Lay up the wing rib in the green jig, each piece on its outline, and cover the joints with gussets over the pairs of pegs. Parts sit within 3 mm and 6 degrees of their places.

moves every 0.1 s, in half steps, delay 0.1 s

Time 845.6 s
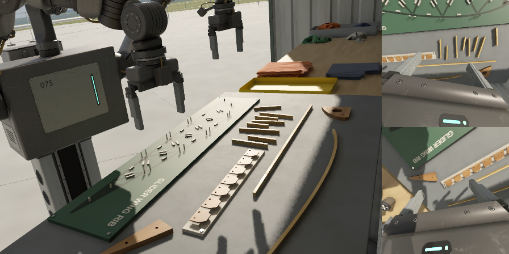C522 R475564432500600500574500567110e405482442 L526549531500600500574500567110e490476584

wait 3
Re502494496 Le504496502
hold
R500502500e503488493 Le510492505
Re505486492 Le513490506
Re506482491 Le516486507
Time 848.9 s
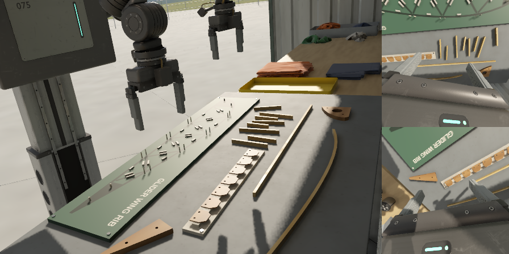C522 R475564432500600500574500567110e421456431 L526549531500600500574500567110e516448584

Re506492498 L497498499e510490496
Re505492497 Le508490497
hold
Re503494498 L500498500e505494497
R499498498 Le503494498
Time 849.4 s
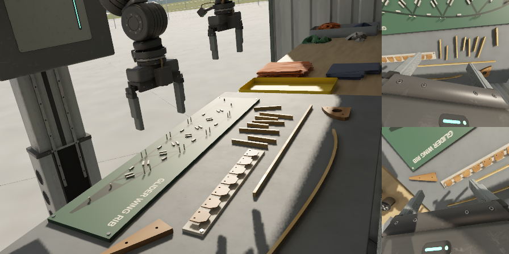C522 R475564432500600500574500567110e423454430 L526549531500600500574500567110e518446582

hold
hold
R498498501
hold
hold
hold
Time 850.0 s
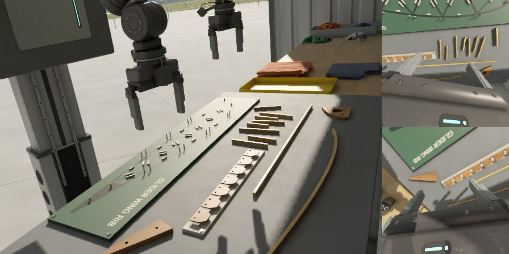C522 R475564432500600500574500567110e423453430 L526549531500600500574500567110e519445582

hold
L502500503
L510498508499498498500
L516498514497498499500
L522498519496496498500e493506530
L527502528494496499500e490510537
L532504532494496499500e489514542
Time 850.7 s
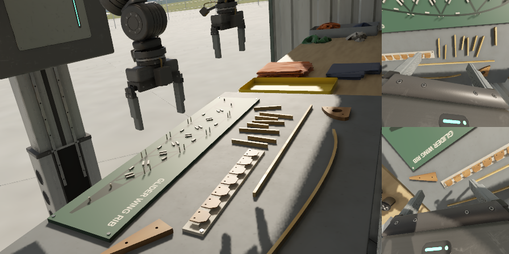C522 R475564432500600500574500567110e423453430 L529549533501600498573501568110e518446586

L533506538493496500500e487522551
L537510543492494498500e485528555
L536516546492494498500
L534524547491496501500
L532532546489498502500
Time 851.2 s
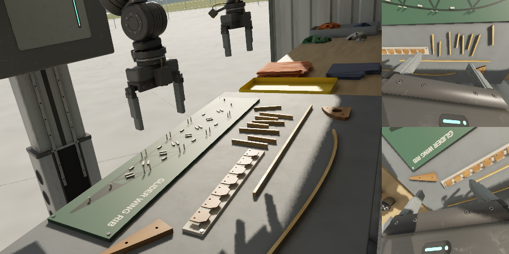C522 R475564432500600500574500567110e423453430 L538551543502600492570505571110e514452599

L526542545489502502500e487562555
L520552539488504503500e490570549
L515562531489506505500e493576542
L509570522487510506500e498584530
L504578510488514507500e503590519
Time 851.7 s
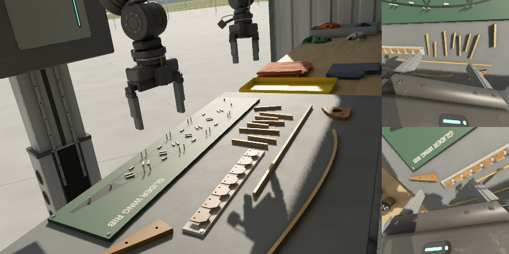C522 R475564432500600500574500567110e424453430 L544563554498598481571515569110e512468612

L498582494488518507500e509592506
L494586480489522505500e515592493
L493584467489526505500e516588480
L490582454490532504500e524582466
L489576445492536503500e528574451
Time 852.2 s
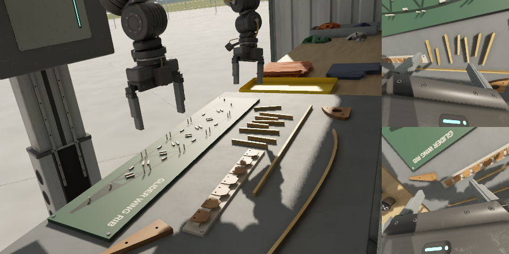C522 R475564432500600500574500567110e423453430 L544584551488595472580526554110e514491612

L496568434492540498500e534566438
L497560431493542497500e535556431
L502550428494544494500e534538427
L507538429497544492500e536526418
L516526431500546488500e536516414
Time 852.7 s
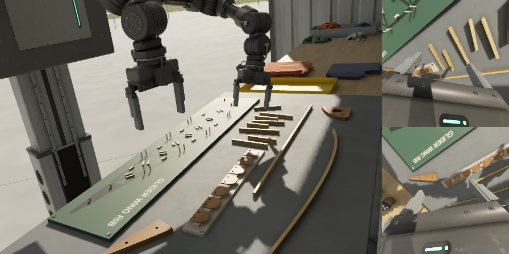C522 R475564432500600500574500567110e423453430 L542599537479593471593529525110e522507597

L522516437501544487500e530506417
L531506445505542485500e527494419
L540498458507540484500e525484423
L549490469510538482500e523474424
L552484477510534482500e518470434
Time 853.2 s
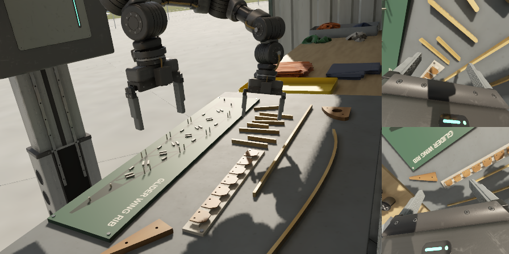C522 R475564432500600500574500567110e423453430 L549604520480596482597518484110e530508576

L554476480510530482500e515468441
L554472485510528482500e512468448
L552468489510524482500e512468452
L549468491509520485500e508470457
L542470492509516487500e502472466
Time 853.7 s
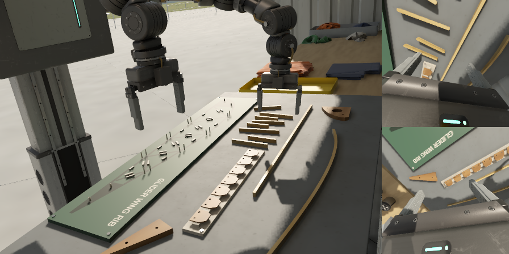C522 R475564432500600500574500567110e423453430 L563599516491599494591505459110e534500561

L535474495507514489500e503478475
L524480497505510492500e501482483
L516486499504506495500
hold
hold
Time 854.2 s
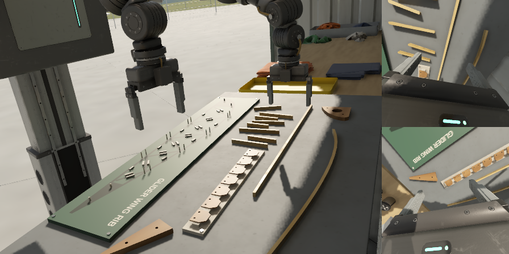C522 R475564432500600500574500567110e423453430 L571593515499600500587500450110e534495555

hold
hold
R499500498500502500500
R497508495500508500500e498510485
R492518491500518500460e494524468
R484536479500536500460e492548446
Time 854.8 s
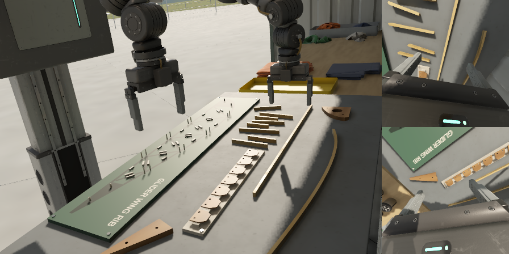C522 R475565432500600500576500564110e423454429 L571593515500600500586500450110e534494554

R477554467500554500460e485570427
R469568458500570500500e478586417 L501498497
R464578454500580500460e476590425
R463582452500584500473e471592431
R464584454500586500500e470594441
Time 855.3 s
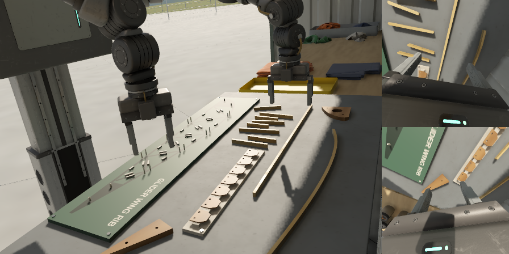C522 R468580422500600500599500515065e419471412 L571592514500600500586500450110e534494554

R464580454500584500500e468586449
R466580453497584499500
R464584454499584498500
R465584456500582500500
R470576460500572500500
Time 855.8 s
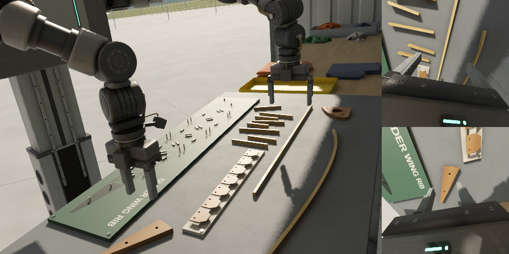C522 R459602411500600500582500443053e412493400 L571593515500600500586500450110e534495554

R476564470500558500500
R484548479500538500500
R490530488500524500500
R497514495
R499504498
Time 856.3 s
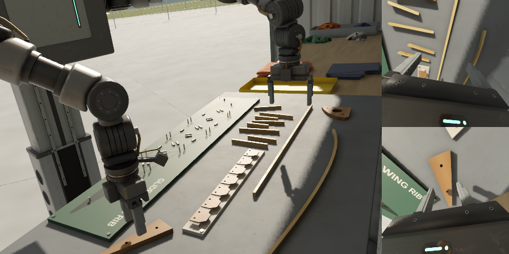C522 R455615405500600501554501416053e407507398 L571592515500600500586500450110e534495554

hold
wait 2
R500508500499500498500
R501518502
R499528503
R501532502
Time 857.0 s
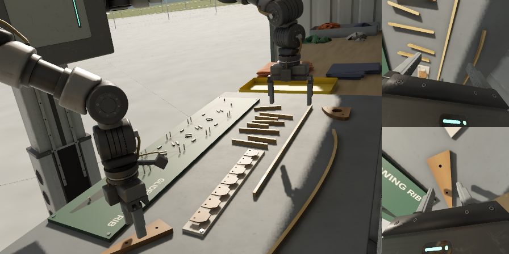C522 R455616405500600500554500416053e406509398 L571592515500600500586500450110e534495554

R500532500
R499528498
R499518498
R500510500
hold
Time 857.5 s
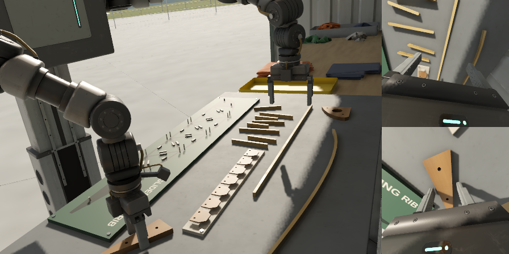C522 R455623404500600500554500416053e407514400 L571593515500600500586500450110e534495554

R500502500
R500500500500500500460
R500500500500500500460
R500498500500500500460
R500498500500500500460
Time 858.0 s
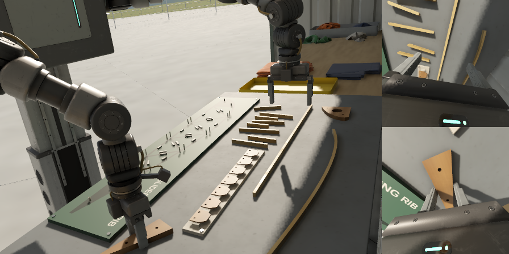C522 R455624405500600500554500416038e407515401 L571592515500600500586500450110e534495554

hold
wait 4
R498492501 L498504501
R498482501 L498512501499500498460
R494466509498498501500 L498524501499500498460
R487454520498496501500 L500534500500500500460
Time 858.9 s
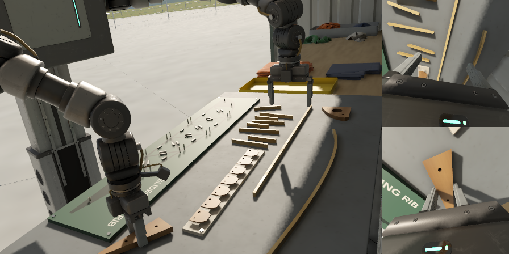C522 R455622405500600500554500416037e407513400 L571594515500600500586500450110e534495554

R473448540500492500500 L500544500500500500460
R462452559501488502500 L500550500500500500460
R452464578501482502500 L499552498500500500460
R447476588501480502500 L499552498500500500465
R443490593501480502500 L498546501
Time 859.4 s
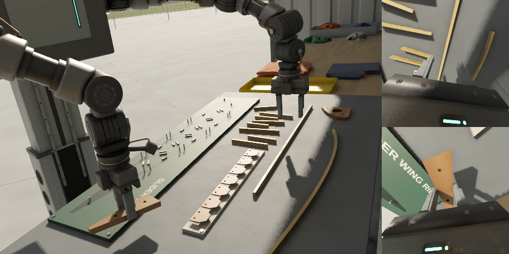C522 R448611416500600499561499421037e404504395 L571605514500600500586500450049e533502551

R444498595500480500500 L500536500499500498500
R444502595500480500500 L501524502
R444506592501480502500e522516524 L500514500
R452508578501482502500e523516526 L498508501
R461512562500486500500e522514524
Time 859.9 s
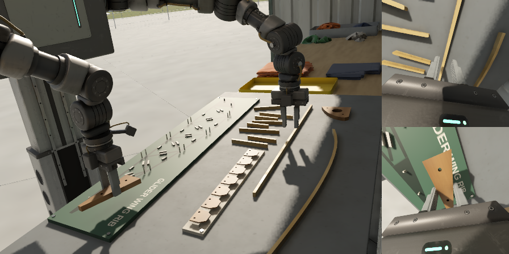C522 R434610440500600499574499433037e407506398 L571613515500600500586500450028e532508548

R472510541500490500500e513516518
R484508527e507514512
R493506511e503508505
hold
R500504500
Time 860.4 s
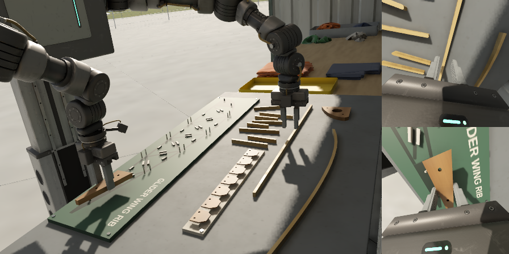C522 R427613450500600499579500439037e410510402 L571614515500600500586500450028e532508548

hold
L500500500
hold
hold
R496500500 L500510500
R489502505 L502520499500500500496
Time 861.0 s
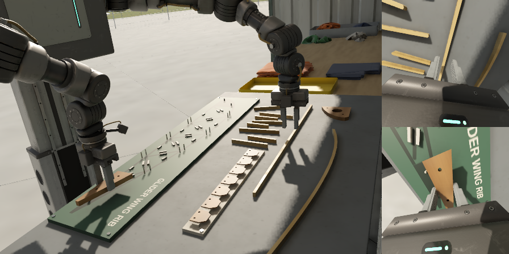C522 R427613450500600499579500439037e410510402 L571614515500600500586500450028e532508548

R480502510 L503532501
R475502516 L500536500
R473504517 L500536500
R473508517 L500532500
R477510512 L500520500
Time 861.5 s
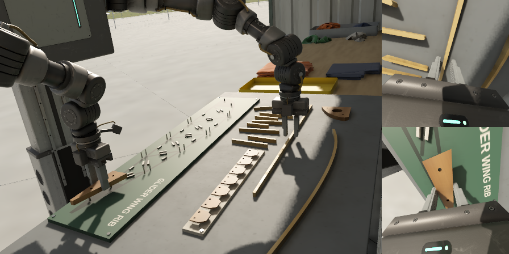C522 R422614453500600499579500439037e410512403 L572622514500600500586500450024e531514544

R482512509502498499500 L498510501
R488510507 L500504500
R492510505 L500502500500500500476
R497510502
R498512501
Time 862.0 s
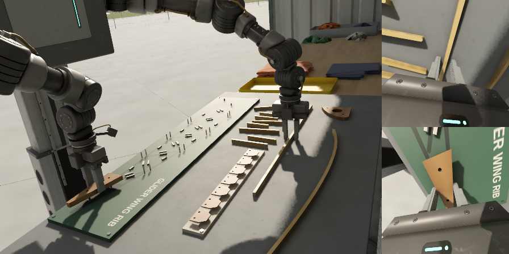C522 R419617455500600500580500440037e409516403 L572624515500600500586500450022e530517542

R500514500
R500514500 L500498500
R499512498
R499510498
R500508500
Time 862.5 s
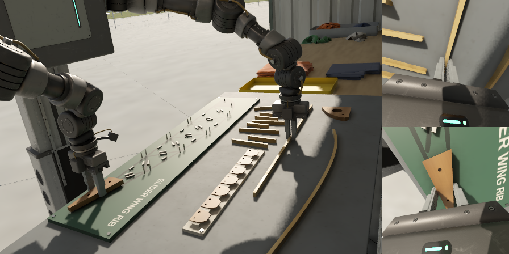C522 R419620455500600500580500440037e408518403 L572624515500600500586500450007e530517542

R500508500
hold
hold
R498504501500500500511
hold
hold
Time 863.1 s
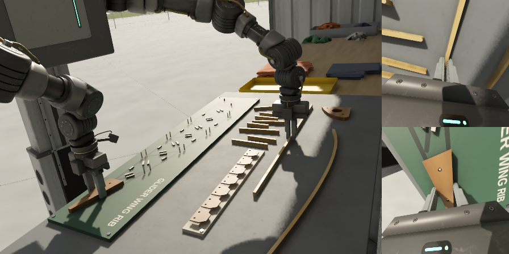C522 R419621455500600500580500440037e408519403 L572624515500600500586500450007e530517542

R500502500
R500498500 L498498501
R500490500 L498490501
R500480500 L500480500
R497460495 L500462500
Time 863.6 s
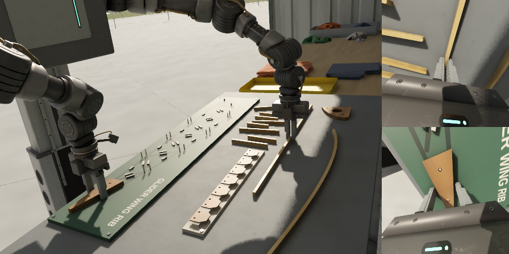C522 R419621455500600500580500440048e408519403 L571624515500600500586500450007e530516543

R494442487500502500480 L497448499
R486428474 L489440497500502500500e515448528
R480424461 L474444493501506502500
R474428450500504500500 L449456487500510500500
R469440444e460434455 L426472483500514500500
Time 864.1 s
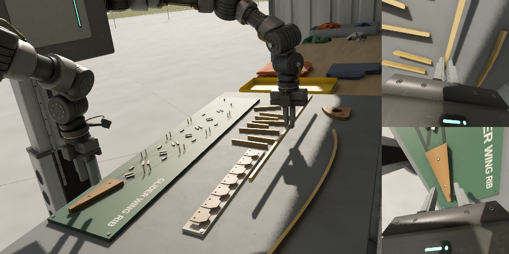C522 R417607450501600500579499439034e407507398 L570612514500600500586500448007e533506549

R470456441499504503500 L405486477500520500500
R470472441499504503500 L393494473501522502500
R472488440500504500500 L386500473501524502500
R470496441500504500500 L385502471499524503500
R469500439500504500500 L385500471498524501500e500502486
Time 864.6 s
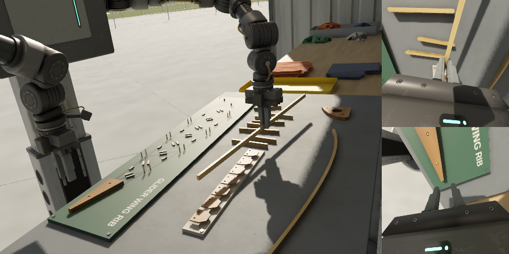C522 R409596436500600500577500436028e394495386 L546608509501600500576500435007e533502556

R470500441500504500500 L388498472500522500500
R472500440500504500500 L387500474500524500500
R472500440500504500500 L387500474501524502500
R470500441500504500500 L386500473499524503500
R471500443500504500500e419506476 L388500472501522502500
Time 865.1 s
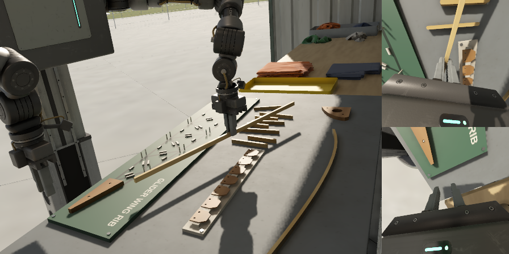C522 R402596421500600500575500433028e375494377 L517608502501600500561500421007e533504549

R470500441500504500500e417510481 L386502473501522502500
R471502443500504500500e427502485 L388500472500524500500
R475502449 L388500472500524500500
R482500460500502500500 L387500474500524500500e465524396
R488498474498502501500 L387500474499522503500e459520394
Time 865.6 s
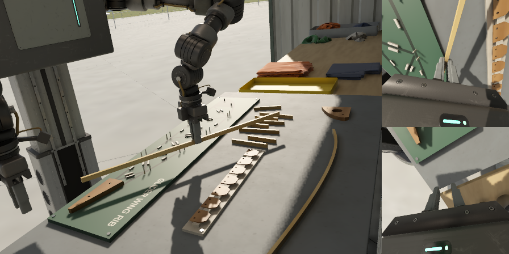C522 R394597407500600501572500431028e356494372 L489608495501600500544500410007e529510530

R492498484 L389500473499524503500e449522393
L388498472501524502500
L386500473500524500500
L386500473500522500500e409506378
L386500473500524500500e401496380
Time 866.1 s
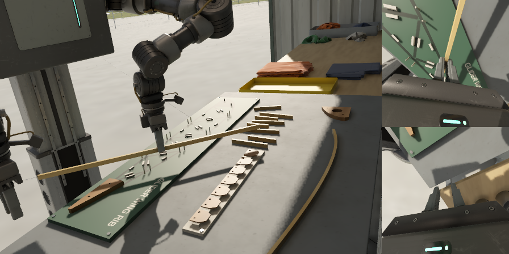C522 R393596403500600500572500430028e353493372 L461608488500600500524500403007e515516502

L388498472500524500500
L387500474500522500500e389500407
L387500474500522500500e381492412
L391500474500524500500e386492428
L405500477501520502500e405500451
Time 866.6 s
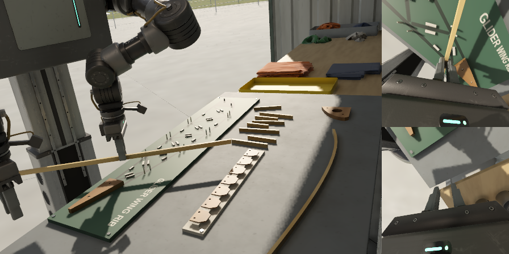C522 R393596403500600500572500430028e353493372 L432608481501600500504500400007e487515476

R500500500 L423502482499516503500e426506469
L450502489498510501500e451506482
L471500492498506501500e469506491
L488498496
L496500500500502500500
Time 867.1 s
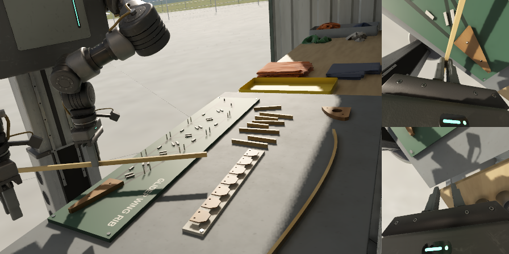C522 R393596403500600500572500430028e353493372 L415609477500600500492500400007e470516468

hold
L500500500
hold
B498500504
B491500515
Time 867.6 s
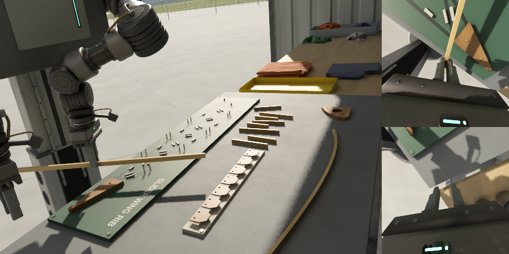C522 R393596403500600500572500430028e353493372 L414609477500600500491500400007e469516467

B481499531
B472499548
B466498559
R500496507 L498498508 B461498566
R502498503 L499500503500498500500 B458497570
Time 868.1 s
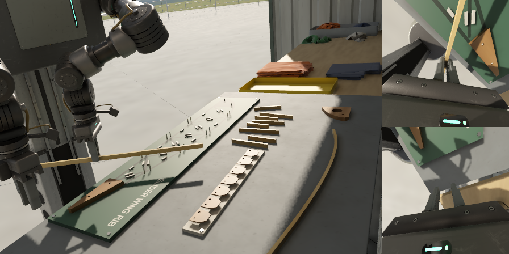C522 R400597413500600500580500440028e364493377 L412609489500600500504500400007e468516487

L500500500 B459497569
B462498564
B468498552
B475499541
R501502497 L501500497 B485499525
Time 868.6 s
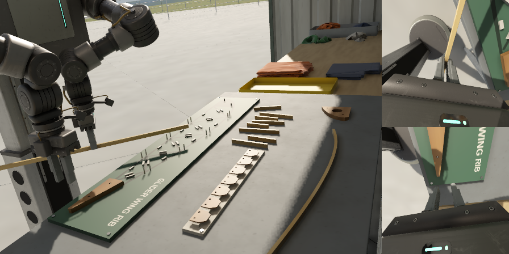C522 R411596435500600500592500461028e385493391 L403609512500600500529500404007e458516523

B495500510
R500504493 L503500493 B504500509
B512500518
R504502500 B520500532
L505502504 B528501545
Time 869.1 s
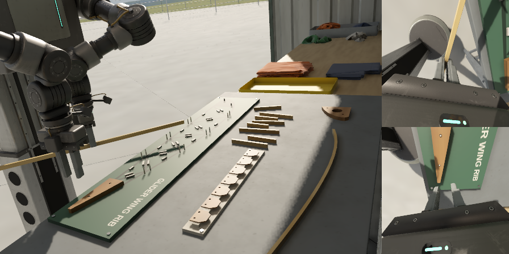C522 R415596439500600500595500468028e393493394 L403609515500600500535500406007e457516531

B535502556
B540502563
R506500501 B545503568
B548503573
B550503576
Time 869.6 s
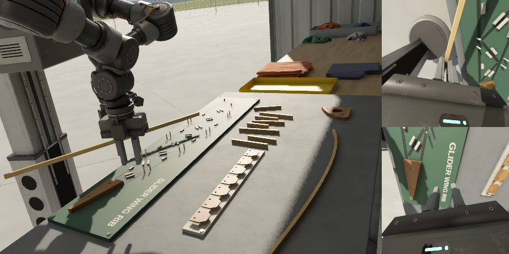C522 R454597449500600500599500488028e441493400 L427609521500600500554500416007e476516547

R500500504500500500500 B550503577
B550504577
B548504575
R498498501 B545503568
B539503559
